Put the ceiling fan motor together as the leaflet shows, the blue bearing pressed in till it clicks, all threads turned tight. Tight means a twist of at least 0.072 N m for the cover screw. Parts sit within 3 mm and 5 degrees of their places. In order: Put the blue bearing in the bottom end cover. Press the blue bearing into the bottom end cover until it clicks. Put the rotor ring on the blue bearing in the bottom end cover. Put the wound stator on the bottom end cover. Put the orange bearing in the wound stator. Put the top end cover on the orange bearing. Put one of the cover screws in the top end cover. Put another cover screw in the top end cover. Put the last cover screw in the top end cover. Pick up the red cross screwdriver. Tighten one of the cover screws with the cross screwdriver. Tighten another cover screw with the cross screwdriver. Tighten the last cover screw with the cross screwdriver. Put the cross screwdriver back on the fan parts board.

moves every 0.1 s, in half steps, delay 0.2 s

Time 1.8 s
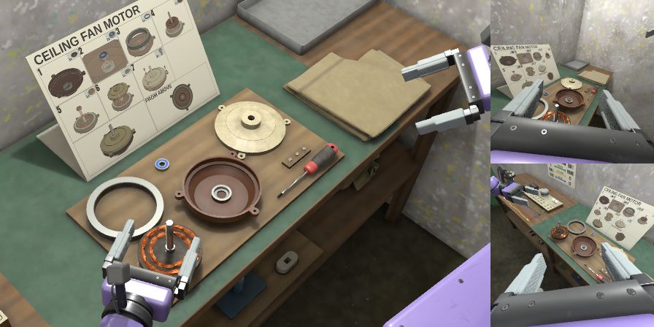C549 R579673437413550500487478597094e698689426 L482702386523507597597503476094e497698254

hold
R500506500 L500506500
R500520500e500518500 L500520500e500518500
R500538500e500538500 L500538500e500538500
R500554500e500554500 L500554500e500554500
R500560500e500560500 L500560500e500560500
R500558500e500560500 L500558500e500560500
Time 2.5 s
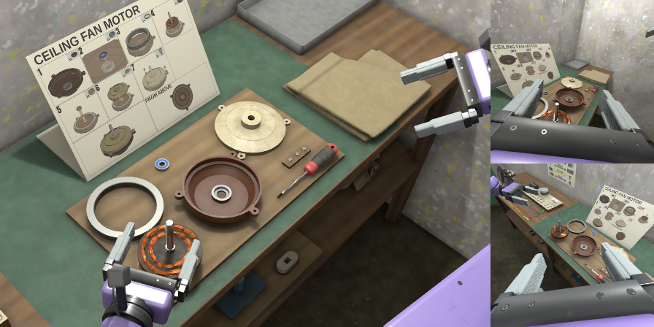C549 R579676437413550500487478597094e698692426 L482705386523507597597504476094e497701254

R500546500e499550502 L500546500e500552500
hold
R500512500
R500504500
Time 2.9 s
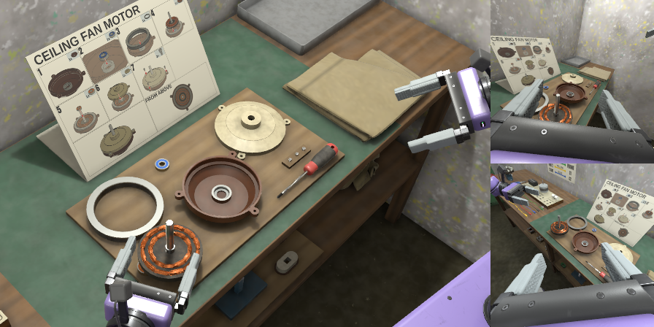C549 R579685437413550500487478597094e698701426 L482714386523507597597503476094e497710254

L500502500
hold
L500502500
hold
B505500504
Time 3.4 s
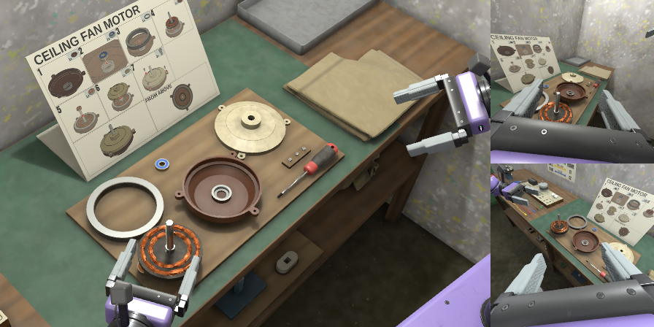C549 R579687437413550500487478597094e698703426 L482716386523507597597503476094e497712254

B517500516
B534501531
B547502543
R487506509 L489506506 B554502547
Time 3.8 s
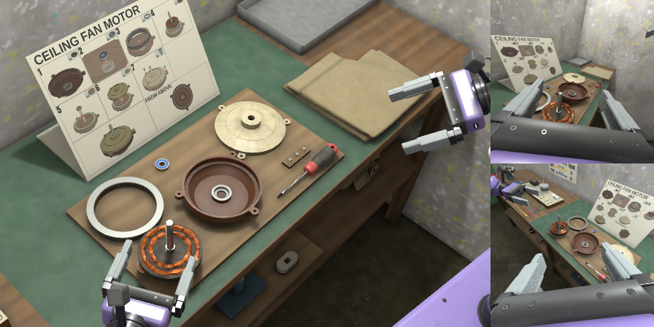C549 R575686438413549498485477596094e695703430 L479715386521507598598504479094e496712254

L493504501 B552502546
B544502539
B530501527
L507496494 B513500511
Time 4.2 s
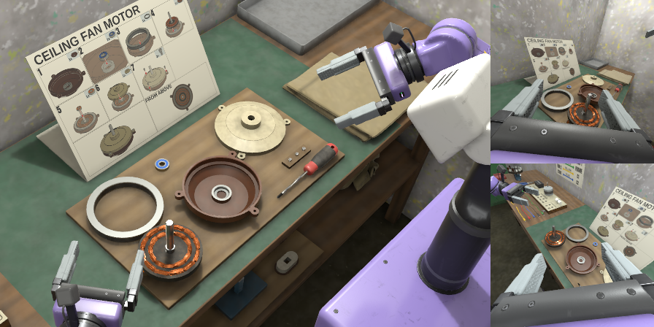C549 R545687451414550486472478594094e669703456 L457716386508507599600503492094e494712257

R509496495 L507496499
R511496496
hold
hold
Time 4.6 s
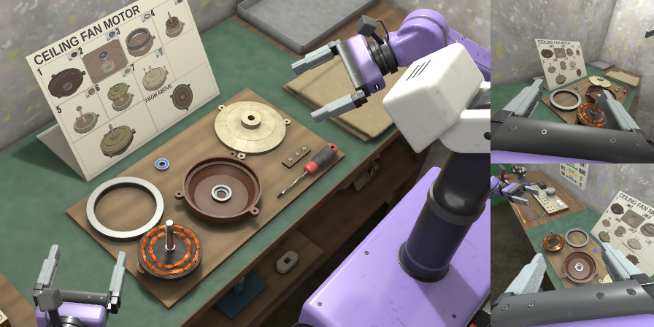C549 R539687453415550483469478592094e657702465 L453716385505507600600503495094e493712257

hold
hold
hold
hold
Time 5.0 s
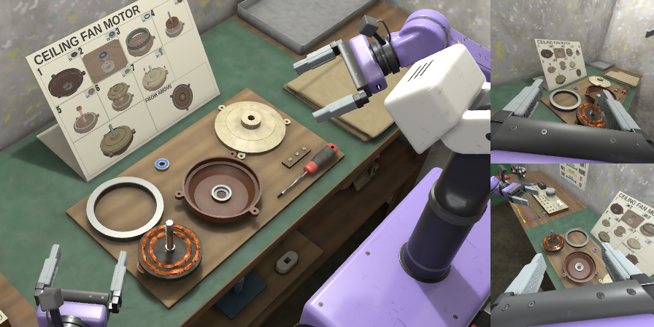C549 R539687453415550484469478592094e658703465 L453716385505507600600503495094e493712257

hold
hold
hold
hold
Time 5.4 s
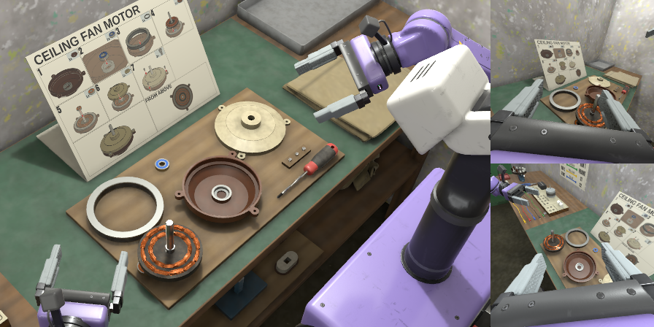C549 R539687453415550484469478592094e658703465 L453716385505507600600503495094e493712257

hold
L495496502500498500500
L481490509502494501500e488486503
L464480516503486503500e473468510
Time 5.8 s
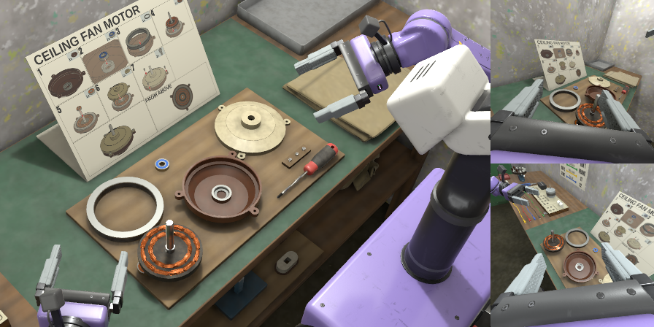C549 R539687453415550484469478592094e658703465 L453716385505507600600503495094e493712257

L443470529504478506500e460456515
L426466541503470508500e446444526
L412466557500464509500e432436539
L408478572495460506500e420436556
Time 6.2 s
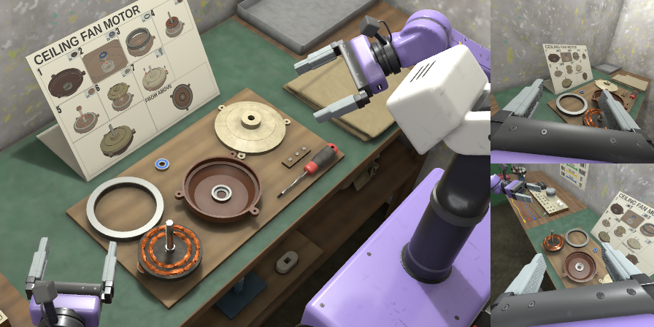C549 R539687453415550484469478592094e658703465 L447712388497505600600505503094e489708258

L412496587486458502500
Re501500498 L426522598475458497500e410450591
L450550605464460492500e412464605
Re497502501 L482580606454468485500e418482616
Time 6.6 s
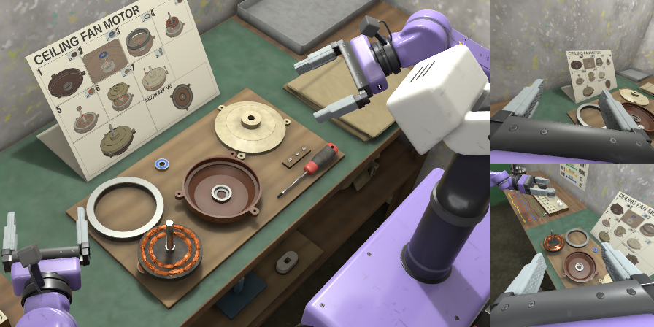C549 R539687453415550484469478592094e658703465 L433709399476508597597509523094e478698266

L520602601446478478500e427498621
L553614590440490472500e439512619
Re500502500 L582618575440500468500e453524613
L600608559444508468500e465528601
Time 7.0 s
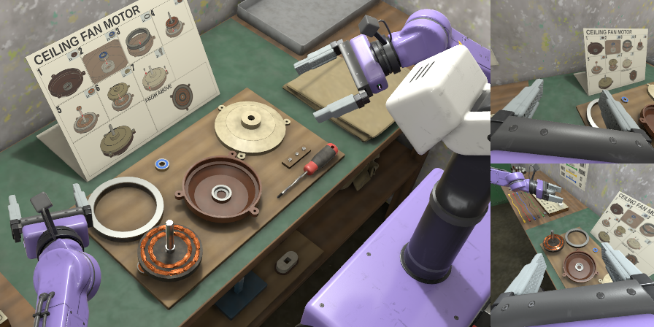C549 R539687453415550484469478592094e658703465 L429721416462533586592509537094e464693284

L602590542454512470500e477532580
L587566527465514475500e486528560
L561542515477510483500
L534520507487506490500
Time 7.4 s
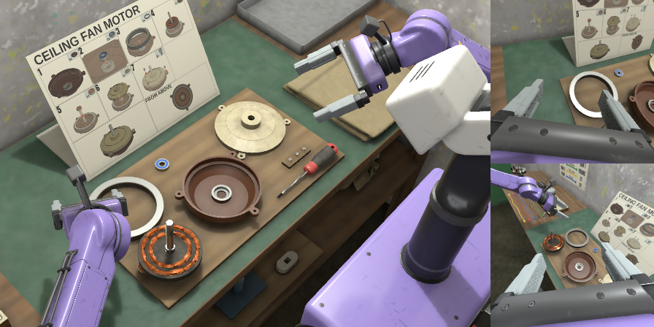C549 R539687453415550484469478592094e657703465 L444738426473563573595503532094e457697300

hold
hold
hold
hold
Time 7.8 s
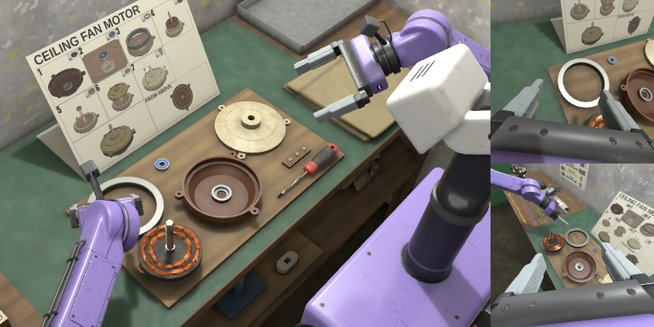C549 R539687453415550484469478592094e658703465 L450742427480570569596500528094e456700306

R481516507499506497460
R462536516495512496460
R435562527493520490463
R416580534492526490500
R403594539492530488500
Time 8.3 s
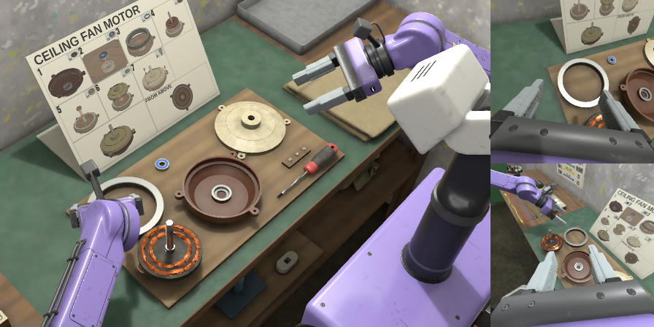C549 R536690454415551486472479594053e657701466 L450742427480570569596500528094e456699306

R398600541492532488500
R397602543491532487500
R395602542491532487500e388412543
R395602542490532489500e371422537
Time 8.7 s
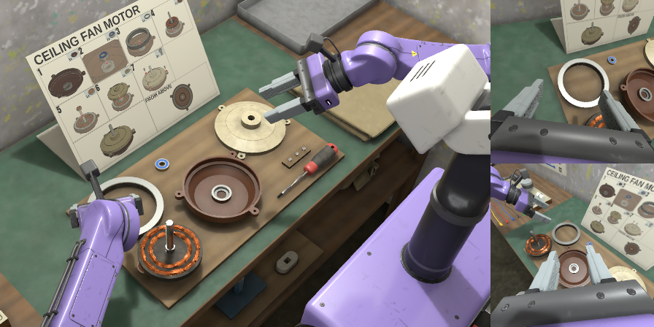C549 R520705460418557497486486598046e650688471 L450742427480570569596500528094e456699306

R395602542490532489500e360440532
R396602540490534489500e354456526
R398602541491534487500e350478519
R398602539491534487500
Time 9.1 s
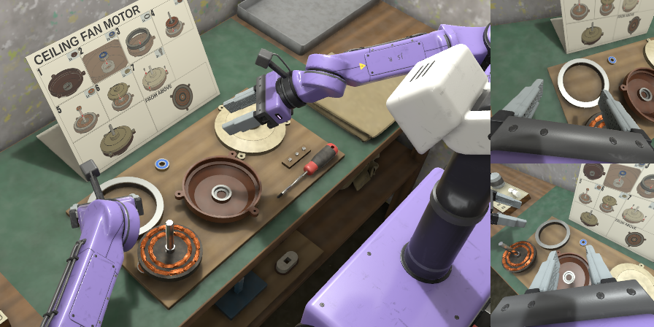C549 R503721468423563507503492600046e631675478 L450742427480570569596500528094e456699306

R398604539491532487500
R398606539492532488500
R401606538492532488500
R406606538492534490500
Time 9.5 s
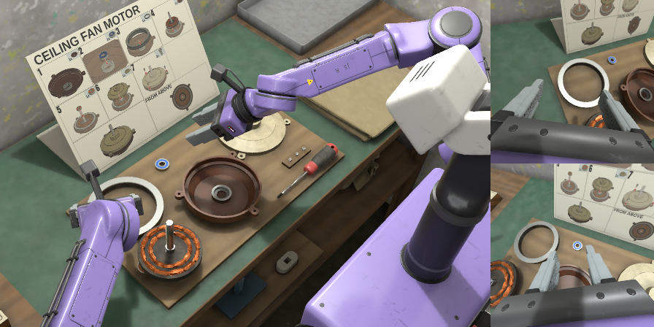C549 R487738474430570517521496598046e606672480 L450742427480570569596500529094e456699306

R414604533490532489500
R438598524492528490500
R465582515494522493500
R486554507497514497500
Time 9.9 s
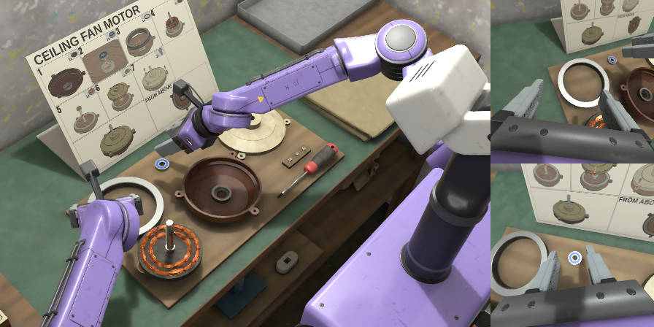C549 R474753479438575524535499593046e584679477 L450742427480570569596500529094e456699306

hold
R500508500
hold
hold
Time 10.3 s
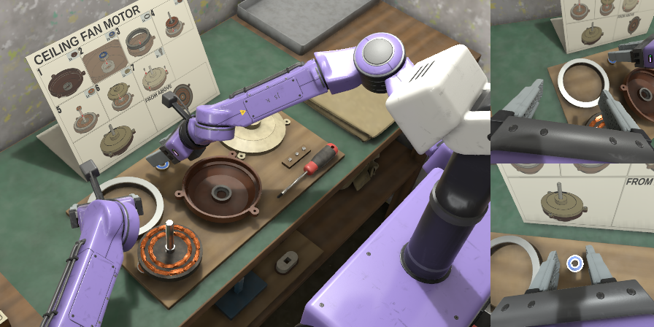C549 R469764481443578528544500590046e575685475 L450742427480570569596500528094e456699306

R500514500
R500526500501500498500
R500536500
R500536500
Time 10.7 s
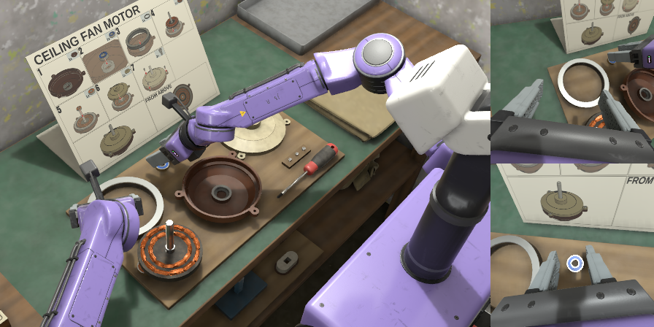C549 R469764481443577528545500590046e575685475 L450742427480570569596500528094e456700306

R502528501500502500500
hold
hold
R500500500500500500460
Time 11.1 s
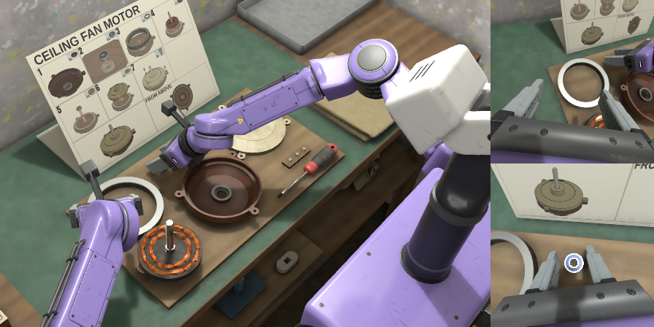C549 R469770481444578529545500589046e574688474 L450742427480570569596500528094e456700306

R500500500500500500460
R500500500500500500470
hold
R501496498
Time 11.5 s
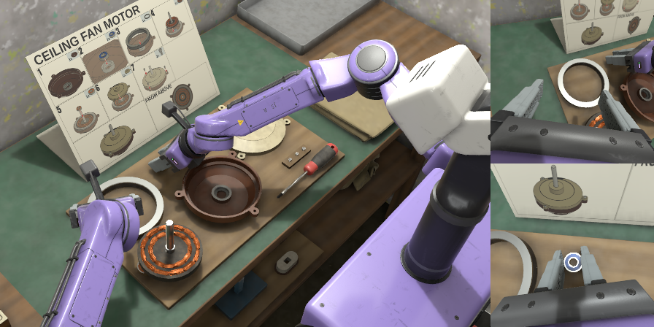C549 R469771481444578529545500589030e574689474 L450742427480570569596500528094e456700306

R501478498
R506454496
R524430487
R547418473
R578436454500498500500
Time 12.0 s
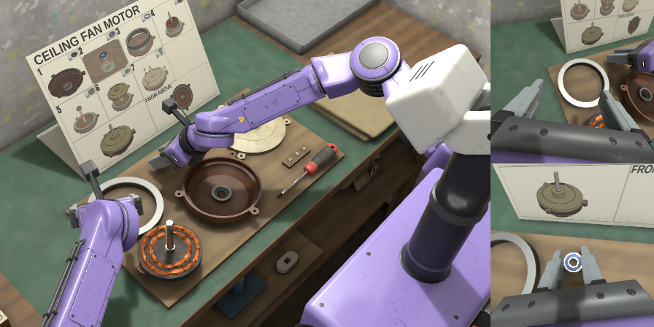C549 R469768481444578529545500589030e574687474 L450742427480570569596500528094e456700306

R601464443
R616488434
R619502432499498497500
R614512433
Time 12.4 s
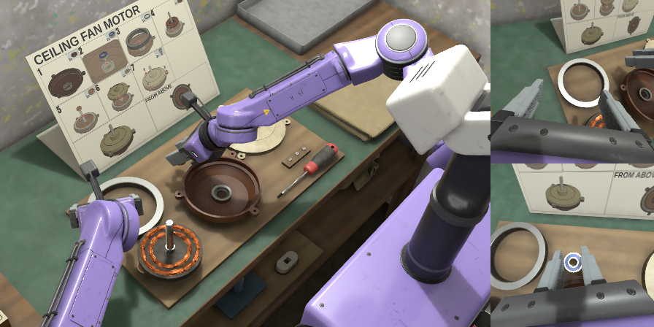C549 R482757474443577528545500590030e584679477 L450742427480570569596500528094e456700306

R603524437
R573538456
R540548474500498500500
R516542490
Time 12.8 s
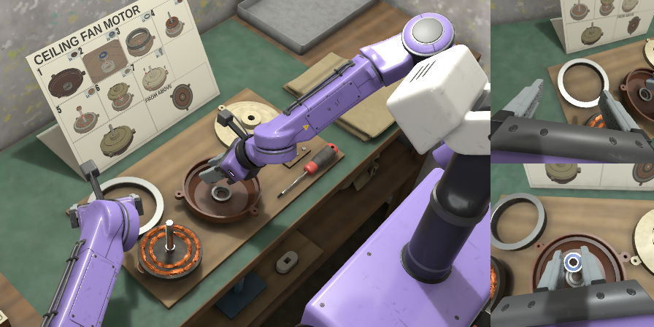C549 R498759465444578528544500590030e596676480 L450742427480570569596500528094e456700306

hold
hold
hold
hold
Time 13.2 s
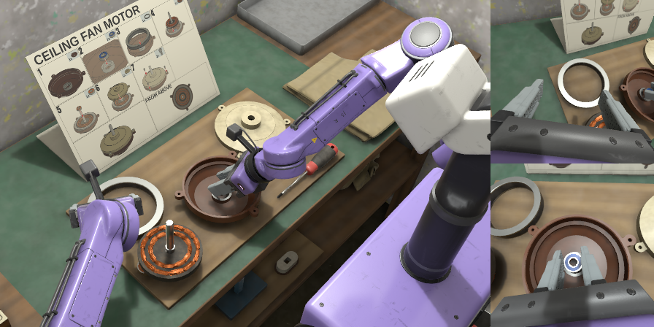C549 R503765462444578527543500590030e598679481 L450742427480570569596500528094e456700306

hold
R500502500
R502506501
R502508501
R504510502
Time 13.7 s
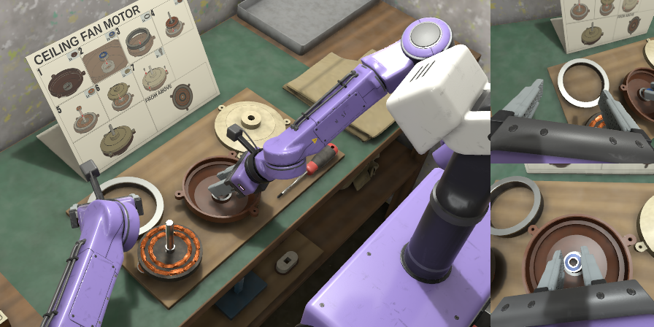C549 R503765462444578527543500590030e598680481 L450742427480570569596500528094e456700306

R502510501
R502512501
hold
hold
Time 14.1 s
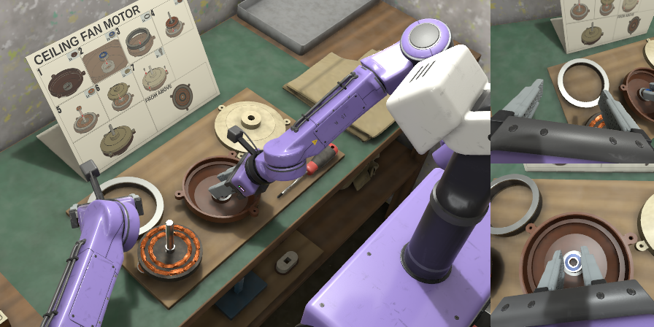C549 R503767462444578527543500590030e597680481 L450742427480570569596500528094e456700306

R500502500
hold
hold
R500500500499500502510
R500500500500500500508
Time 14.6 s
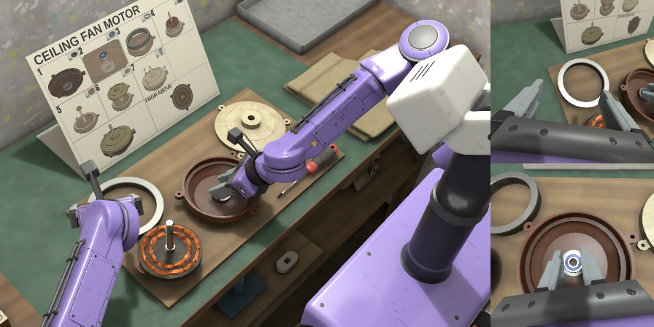C549 R503768462443578527543500590030e597681481 L450742427480570569596500528094e456700306

hold
hold
R500496500
R500486500
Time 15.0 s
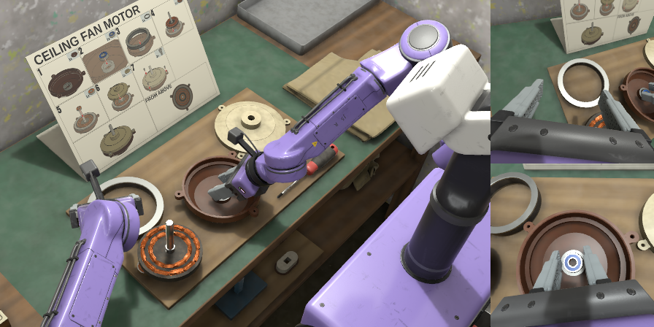C549 R503768462443578527543500590038e597681482 L450742427480570569596500528094e456700306

R501480498501500503500
R499480497
hold
R498496499
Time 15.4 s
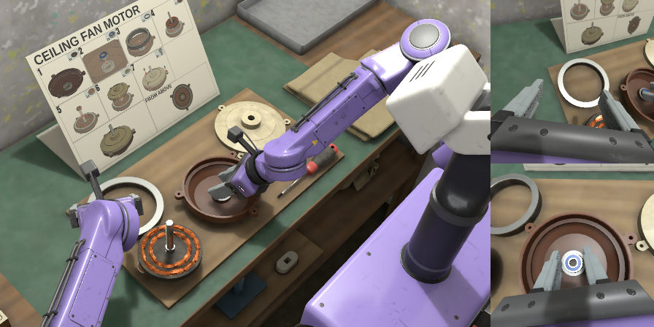C549 R503766462443578527543500590038e598680481 L450742427480570569596500528094e456700306

hold
R500502500500500500478
hold
hold
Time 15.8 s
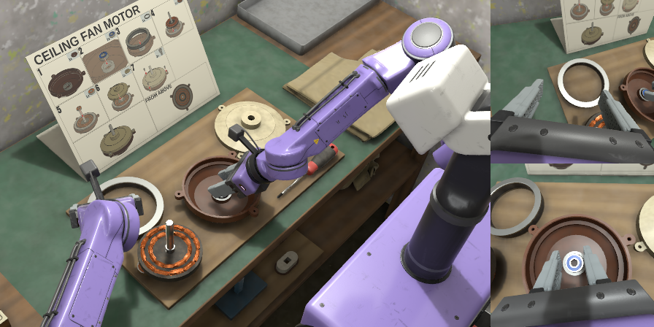C549 R503765462443577528543500590038e598680481 L450742427480570569596500528094e456700306

hold
R500502500
R500510500
R500522500
R500530500
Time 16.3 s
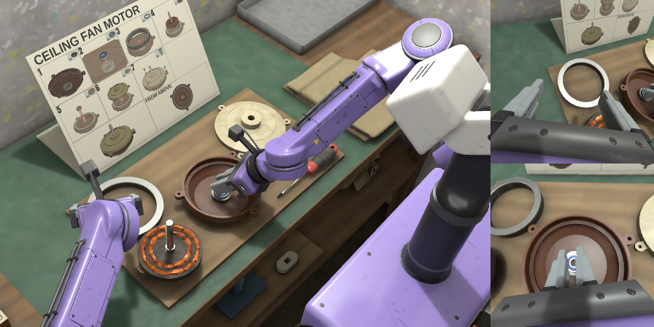C549 R503765462443577528543500590016e598680481 L450742427480570569596500528094e456700306

R500532500
R502532501
hold
hold
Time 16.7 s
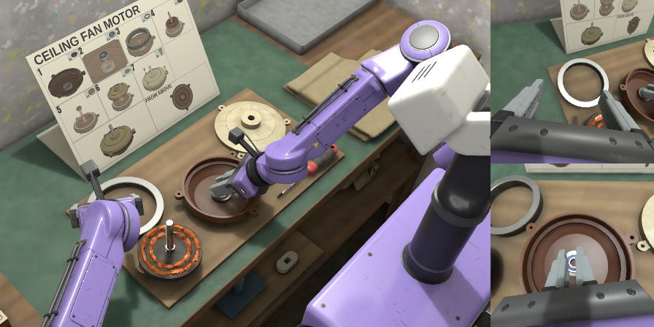C549 R503767462442576528543500590016e597681482 L450741427480569569596500528094e456699306

hold
hold
hold
R500520500 L491512511498494499460
R500508500 L483522518496486498460
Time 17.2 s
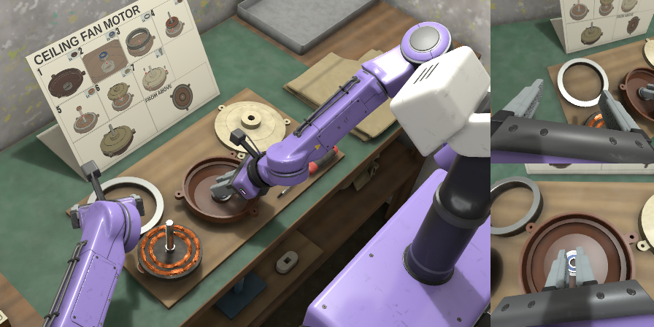C549 R503767462441575529543499590016e598682482 L451741427480569569596500528094e456700306

R500498500 L471538529495476497460
R500486500 L465548537493468497477
R500468500 L462554540493462497500
R496450500500502500514 L464558541493460497500
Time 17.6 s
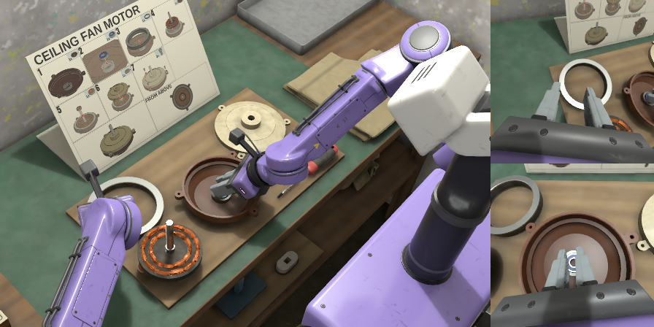C549 R503767462442576528543500590016e598681482 L448744429476571567594500534040e456700309

R470448499500508500500 L467560533493458497500
R438456500500516500500 L473562525493460497500
R406470499500524500500 L481558513493466497500
R386482498499528502500 L489550504495474497500
